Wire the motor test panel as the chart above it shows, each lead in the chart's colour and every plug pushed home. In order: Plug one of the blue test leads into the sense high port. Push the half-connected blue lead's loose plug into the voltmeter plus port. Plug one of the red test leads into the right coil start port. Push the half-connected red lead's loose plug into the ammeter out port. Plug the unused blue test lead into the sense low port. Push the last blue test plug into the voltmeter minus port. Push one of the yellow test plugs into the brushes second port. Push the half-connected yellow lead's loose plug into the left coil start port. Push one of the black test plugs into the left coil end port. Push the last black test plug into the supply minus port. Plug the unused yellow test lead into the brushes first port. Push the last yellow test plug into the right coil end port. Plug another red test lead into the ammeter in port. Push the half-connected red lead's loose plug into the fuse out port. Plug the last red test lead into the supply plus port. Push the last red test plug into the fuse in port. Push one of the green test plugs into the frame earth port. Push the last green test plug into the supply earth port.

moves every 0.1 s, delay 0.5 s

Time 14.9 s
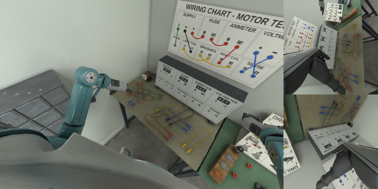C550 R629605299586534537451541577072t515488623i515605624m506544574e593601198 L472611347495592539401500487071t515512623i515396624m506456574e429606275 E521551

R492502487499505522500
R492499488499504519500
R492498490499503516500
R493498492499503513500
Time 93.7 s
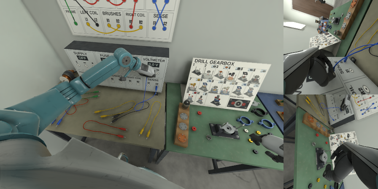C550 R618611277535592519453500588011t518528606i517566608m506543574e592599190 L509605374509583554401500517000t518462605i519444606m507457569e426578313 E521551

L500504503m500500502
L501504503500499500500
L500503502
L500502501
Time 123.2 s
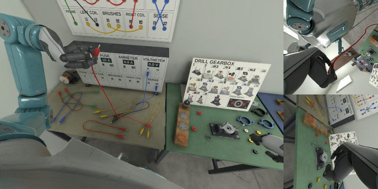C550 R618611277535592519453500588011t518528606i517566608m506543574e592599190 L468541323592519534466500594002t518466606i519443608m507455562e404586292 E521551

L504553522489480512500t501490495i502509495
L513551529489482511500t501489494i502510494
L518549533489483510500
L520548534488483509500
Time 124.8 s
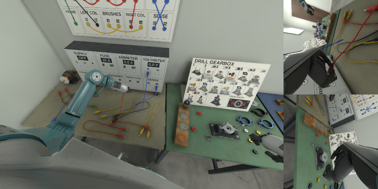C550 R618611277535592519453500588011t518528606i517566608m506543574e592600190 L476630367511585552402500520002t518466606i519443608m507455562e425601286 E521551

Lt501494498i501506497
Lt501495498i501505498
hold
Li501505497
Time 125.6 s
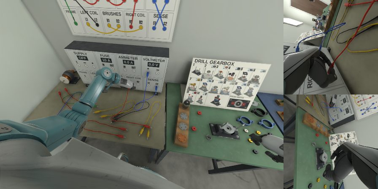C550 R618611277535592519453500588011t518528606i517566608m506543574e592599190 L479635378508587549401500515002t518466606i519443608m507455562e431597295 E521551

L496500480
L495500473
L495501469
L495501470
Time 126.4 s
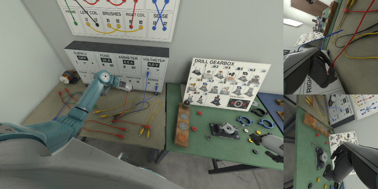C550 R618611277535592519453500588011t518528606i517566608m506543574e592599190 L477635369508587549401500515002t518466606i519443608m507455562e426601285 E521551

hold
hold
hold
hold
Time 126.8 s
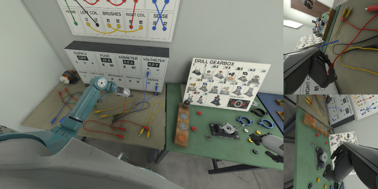C550 R618611277535592519453500588011t518528606i517566608m506543574e592600190 L476635360508587549401500515002t518466606i519443608m507455562e423604279 E521551

hold
L498501497500501500500
L494503495
L485507500502502500500
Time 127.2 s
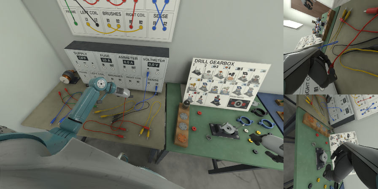C550 R618611277535592519453500588011t518528606i517566608m506543574e592600190 L476635360508587549401500515002t518466606i519443608m507455562e423604279 E521551

L478511508503504499500
L476518514502504499500
L479521517502504500500
L487523512
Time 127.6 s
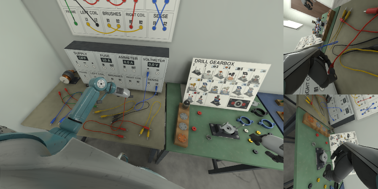C550 R618611277535592519453500588011t518528606i517566608m506543574e592600190 L475635359508587549401500516002t518466606i519443608m507455562e422604278 E521551

L494522505
L499519500
L500515500
L500510500
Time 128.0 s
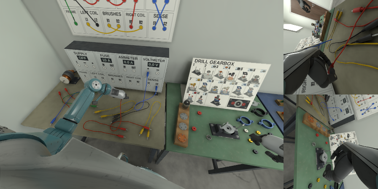C550 R618611277535592519453500588011t518528606i517566608m506543574e592600190 L467641363511585551402500521002t518466606i519443608m507455562e419602280 E521551

L500505500
hold
hold
hold
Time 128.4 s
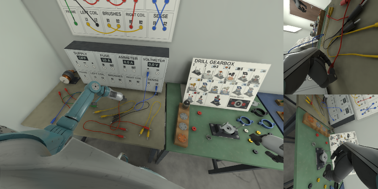C550 R618611277535592519453500588011t518528606i517566608m506543574e592600190 L464650365512585552403500523002t518466606i519443608m507455562e420602281 E521551

Lt500498499i500502499
Lt500499500i500501500
Lt500501500i500499500
Lt500502500i500498500
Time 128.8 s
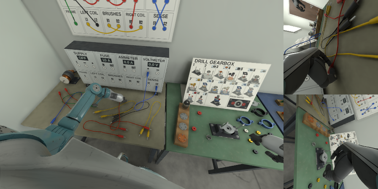C550 R618611277535592519453500588011t518528606i517566608m506543574e592600190 L464652365512585552403500523002t518466606i519443608m507455562e421602281 E521551

Lt500503500i500498499
Lt500503500i500497500
Lt499505500i499493500m500501504
Lt499502500i499494500m500501506
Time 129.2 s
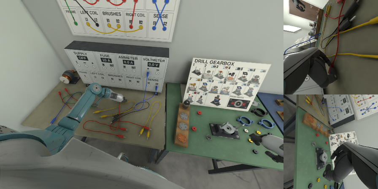C550 R618611277535592519453500588011t518528606i517566608m506543574e592600190 L464652365512585552403500523003t518467607i518442608m507455562e421602281 E521551

Lm500500506
Li500499500m500500506
L500498499m500500506
L500494498
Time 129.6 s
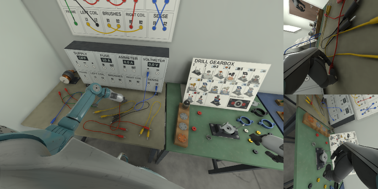C550 R618611277535592519453500588011t518528606i517566608m506543574e592600190 L464652365512585552403500523008t518470607i518439608m507455563e421602281 E521551

L499488496
L499482495
L499481495e496500495
L499485496
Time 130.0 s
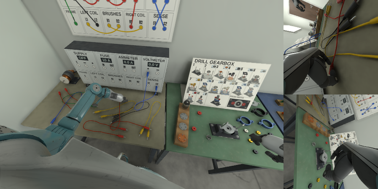C550 R618611277535592519453500588011t518528606i517566608m506543574e592600190 L464652365512585552403500523012t517472607i518434608m507456571e421602280 E521551

L499492497500500499500
L499497499
hold
hold
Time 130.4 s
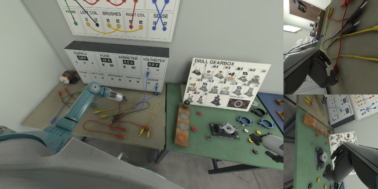C550 R618611277535592519453500588011t518528606i517566608m506543574e592599190 L464646363512585552403500522012t517472607i518434608m507456574e418602279 E521551

hold
hold
hold
hold
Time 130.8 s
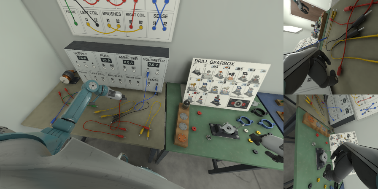C550 R618611277535592519453500588011t518528606i517566608m506543574e592600190 L463643362512585552403500522012t517472607i518434608m507456574e418602278 E521551

L501500501500497500500
L501501501500494500500
L502502501500490500500
L502502502500487500500
L502502502500488500500
L501501502500491501500
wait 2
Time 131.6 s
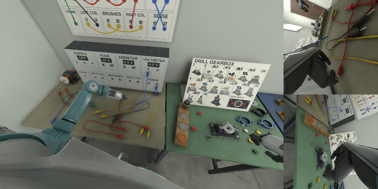C550 R618611277535592519453500588011t518528606i517566608m506543574e592600190 L464643363509585552401500517012t517472607i518434608m507456574e419603276 E521551

hold
hold
hold
hold
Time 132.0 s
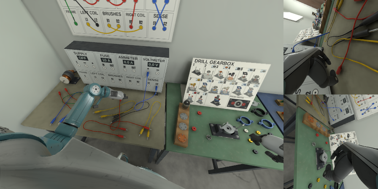C550 R618611277535592519453500588011t518528606i517566608m506543574e592600190 L464644364500585553400500501012t517472607i518434608m507456574e421604274 E521551

hold
L500508503500499499500
L500516505
L500518505
L500515504
L500511503
L500508502
L500506501
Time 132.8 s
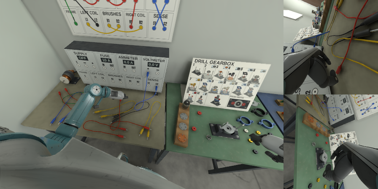C550 R618611277535592519453500588011t518528606i517566608m506543574e592600190 L464646364500585553400500500012t517472607i518434608m507456574e422605274 E521551

L500504501
hold
Lt501500500
hold
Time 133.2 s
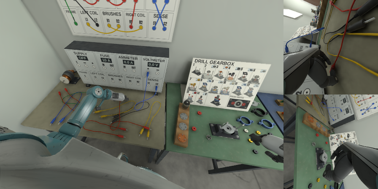C550 R618611277535592519453500588011t518528606i517566608m506543574e592600190 L464652366501585553400500500012t517472607i518434608m507456574e423605275 E521551

hold
Lt501495500i500504501
hold
Li500505500
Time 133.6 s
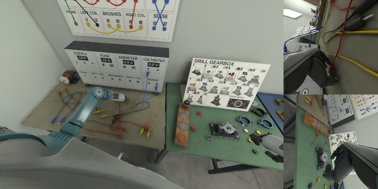C550 R618611277535592519453500588011t518528606i517566608m506543574e592600190 L464652367501585553400501500011t517472606i518435607m507456574e423605276 E521551

Li500505500
Lt500499500i501505500
Lt500499500i500504500
Lt500501500i500501500
Lt501497498i501504498m500500498
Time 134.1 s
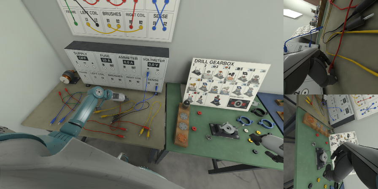C550 R618611277535592519453500588011t518528606i517566608m506543574e592600190 L464652367501585553400501500006t518468606i518437608m507456574e423605276 E521551

Lt501493496i501507496m500500497
Lt501491496i501508496m500500497
L499501499t501490496i502509496m500500497
L499497499m500500497
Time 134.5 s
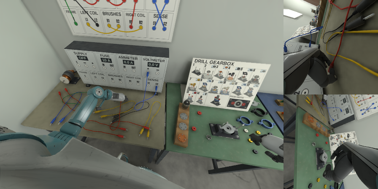C550 R618611277535592519453500588011t518528606i517566608m506543574e592600190 L464652367501585553400501500003t517466606i518441607m507456574e423605276 E521551

L499489499i502510496m500500497
L500478498t501492496i501509496m500500497
L496468494501499500500t500495497i500506497m500500497e492499495
L488460492t500496498i500505498m500500497e487498492
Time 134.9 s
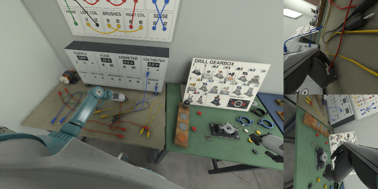C550 R618611277535592519453500588011t518528606i517566608m506543574e592600190 L464652367501585553400501500002t518466605i518442607m507456571e423605276 E521551

L477456492502499500500t501495498m500500497e480495491
L467455492504498500500t501494497i501506497e475492490
L461456493505498500500t501493497i502507496m500499498e472490489
L458456493505498500500t501492496i502508495e473488490
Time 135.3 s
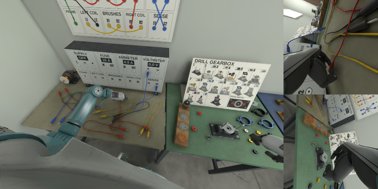C550 R618611277535592519453500588011t518528606i517566608m506543574e592599190 L464646366501585553400501500002t518466606i519442608m507456567e421604274 E521551

L457456493505498500500t501491496i502509495e474487491
L457457494505497501500t501490495i501510494e476487492
L456459494505497501500e479487493
L456463493505497500500t501489495e482488493
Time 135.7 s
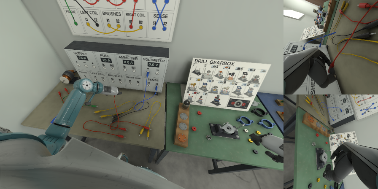C550 R618611277535592519453500588011t518528606i517566608m506543574e592600190 L453627362499582557400500497002t518466606i518443608m507456564e411601270 E521551

L455469493505498500500e484490492
L455474493505498501500e487491492
L454477493505497501500
L454479493505497501500
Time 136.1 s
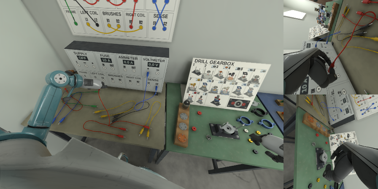C550 R618611277535592519453500588011t518528606i517566608m506543574e592599190 L434608359496578563400500494002t518466606i518443608m507455563e401596266 E521551

L456480493505497501500
L458480494505497501500
L464484495504497501500
L474488496t500492496i501508496
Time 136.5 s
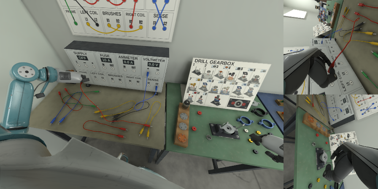C550 R618611277535592519453500588011t518528606i517566608m506543574e592599190 L415595356494573569400500491002t518466606i518443608m507455563e395592262 E521551

L485493498501499500500t500495498i501505498
hold
hold
L500500500
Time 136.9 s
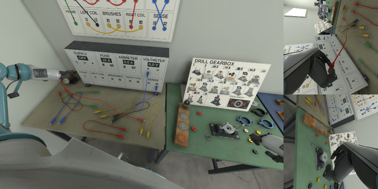C550 R618611277535592519453500588011t518528606i517566608m506543574e592600190 L396586354490567573401500487002t518466606i518443608m507455563e391589261 E521551

hold
hold
hold
hold
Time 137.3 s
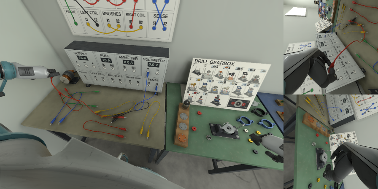C550 R618611277535592519453500588011t518528606i517566608m506543574e592600190 L391584353490566574401500486002t518466606i518443608m507455563e390587261 E521551

hold
hold
L508495499501503500500
L519489497502507500500
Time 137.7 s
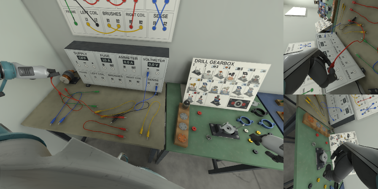C550 R618611277535592519453500588011t518528606i517566608m506543574e592600190 L391584353489566574401500486002t518466606i518443608m507455563e390587261 E521551

L533480494504512501500
L544473493505516500500
L551469492505519500500i501506497
L554468491506520499500t500493497i501507496
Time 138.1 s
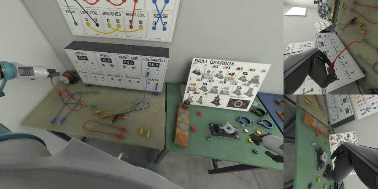C550 R618611277535592519453500588011t518528606i517566608m506543574e592600190 L391583353490566574401500486002t518466606i518443608m507455563e390587261 E521551

L555467491506521498500t501492496i502508495
L555466490506521498500t501491496i502509495
L555466491506521498500t501490495i502510494
L555467491506521497500t501489495i502511494
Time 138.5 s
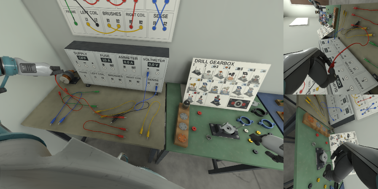C550 R618611277535592519453500588011t518528606i517566608m506543574e592600190 L407574351504561579400500505002t518466606i518443608m507455563e390586264 E521551

L555467491505521497500
L555466491505521496500
L554465492505521495500i499511493
L551464492505519495500
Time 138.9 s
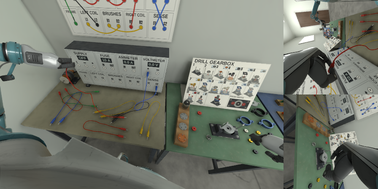C550 R618611277535592519453500588011t518528606i517566608m506543574e592600190 L431560347528554579406499534002t518466606i519443608m507455563e388581274 E521551

L542461494504515496500
L531458497502511497500
L518454501501506498500
L508454505
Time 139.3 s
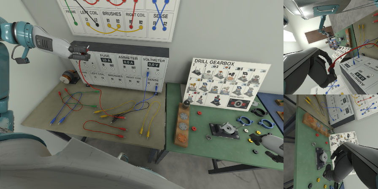C550 R618611277535592519453500588011t518528606i517566608m506543574e592600190 L456545342553547570420499561001t517465606i522443608m507455563e387570288 E521551

L501463511
L495474518
L490486526t501491496i502509494
L486494531t501495497i501506496
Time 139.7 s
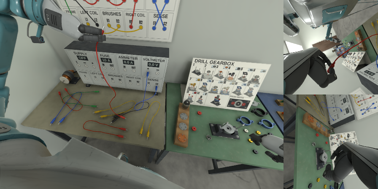C550 R618611277535592519453500588011t518528606i517566608m506543574e592599190 L472528340568542560434500575001t518465606i518443608m507455563e388553300 E521551

L485498533t501496498i501505497
L484499533
L484500533t500494497i501506496
L484499533t500493497i501507496
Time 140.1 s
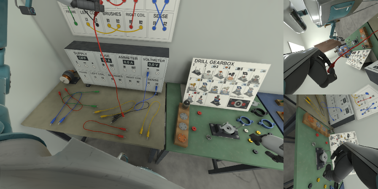C550 R618611277535592519453500588011t518528606i517566608m506543574e592599190 L472514345569541560435500576001t518465606i519443608m507455563e394547308 E521551

L485499534t501492496i502508495
L485499534t501491496i502509495
L484499533t501490495i502510494
L484499532t501489495
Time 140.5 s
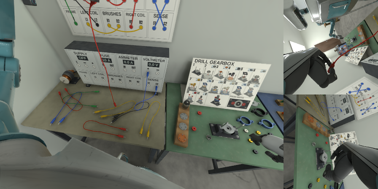C550 R618611277535592519453500588011t518528606i517566608m506543574e592600190 L465514359569541559435500576002t518466606i519443608m507455563e399545313 E521551

L486504527
L489511520
L492520506
L495527493t501493497i502508496e481524488
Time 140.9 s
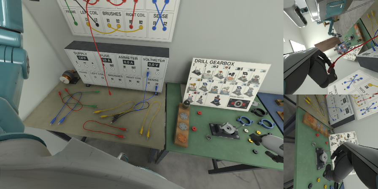C550 R618611277535592519453500588011t518528606i517566608m506543574e592600190 L459513374569541559435500576002t518466606i519443608m507455563e406539318 E521551

L496528480t500495498i501505497
L497525470
L498521464i500506497
L499518462t500494497i501507496
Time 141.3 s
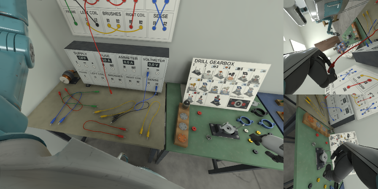C550 R618611277535592519453500588011t518528606i517566608m506543574e592599190 L453516383569541559435500576002t518466606i518443608m507455563e409537320 E521551

L499515462t501492496i502508495
L499513462t501491496i502509495
L499512461t501490495i502510494e480512469
L499511461t501489495i502511493e491524476
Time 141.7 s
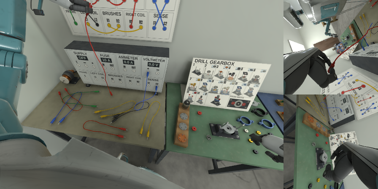C550 R618611277535592519453500588011t518528606i517566608m506543574e592599190 L452527374569541560434500575002t518466607i518443608m507455563e396549309 E521551

L498511463e499530482
L498511467e502529484
L498508475e502521488
L499506483
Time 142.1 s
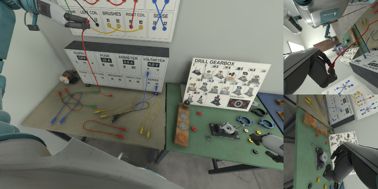C550 R618611277535592519453500588011t518528606i517566608m506543574e592599190 L452534358568541560434499575002t518466606i519443608m507455563e384553295 E521551

L500503492t502492496i499510494
L500501498t501495498i498507496
Lt501496498i498506496
Li500505497
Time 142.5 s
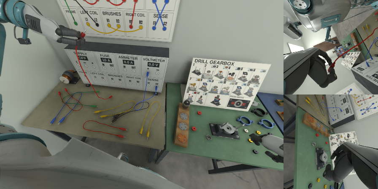C550 R618611277535592519453500588011t518528606i517566608m506543574e592600190 L451538343569541560434500575001t518465606i522443608m507455563e384565288 E521551

hold
hold
hold
hold
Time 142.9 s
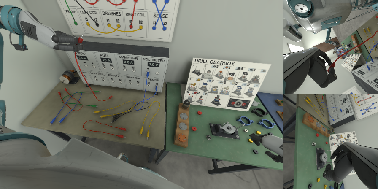C550 R618611277535592519453500588011t518528606i517566608m506543574e592599190 L451539340569541560434500575002t518466607i519443608m507455563e385567287 E521551

hold
hold
L501509498499498502500
L502520495497495504500
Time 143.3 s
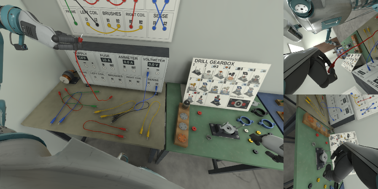C550 R618611277535592519453500588011t518528606i517566608m506543574e592599190 L451539340569541560435500576002t518466606i518443608m507455563e385567287 E521551

L503536491493492506500
L504549489491489508500i501506497
L505557488489487510500t501493497i502507496e502524469
L507559490488486510500t501492497e501519469
